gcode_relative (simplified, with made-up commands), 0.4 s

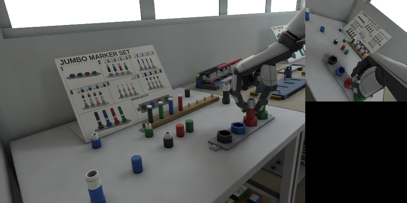R 489 42 920, 3 -1 -100, 84 54 2, 13, tips 21 47 176, 34 82 177, 9 81 177, -14 62 79, -31 59 72. Base. Camera 60 553 1167, 87 -37 -32, -42 -90 -10

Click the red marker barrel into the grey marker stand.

G91 G1 X1.2 Y1.0 Z11.3 A0.0 B0.0 C0.0 S0.0
